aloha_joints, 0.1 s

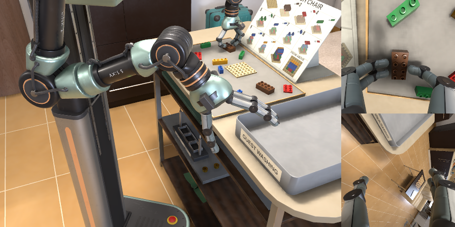R joints -23 1 139 0 -76 -4, 419 -240 243, 63 -1 -77, 77 9 63, 126, tips 0 -75 146, 12 74 147, -12 74 147. L joints -8 51 55 61 -62 14, 294 650 25, 0 0 -100, -71 -70 0, 35, tips 0 27 129, 12 -25 130, -12 -25 130. Torso joints 933. Base. Camera 433 -827 712, -23 78 -59, 97 26 -3
[-0.137, 0.898, 0.959, 1.067, -1.088, 0.248, 0.28, 0.000, 0.027, 0.129, 0.012, -0.025, 0.130, -0.012, -0.025, 0.130, -0.405, 0.023, 2.418, 0.004, -1.326, -0.069, 1.00, 0.000, -0.075, 0.146, 0.012, 0.074, 0.147, -0.012, 0.074, 0.147, 0.933, 0.000, 0.000, 0.000]

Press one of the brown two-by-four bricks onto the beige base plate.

[-0.138, 0.899, 0.962, 1.067, -1.088, 0.251, 0.21, 0.000, 0.022, 0.129, 0.012, -0.020, 0.130, -0.012, -0.020, 0.130, -0.405, 0.026, 2.418, 0.006, -1.326, -0.066, 1.00, 0.000, -0.075, 0.146, 0.012, 0.074, 0.147, -0.012, 0.074, 0.147, 0.933, 0.000, 0.000, 0.000]
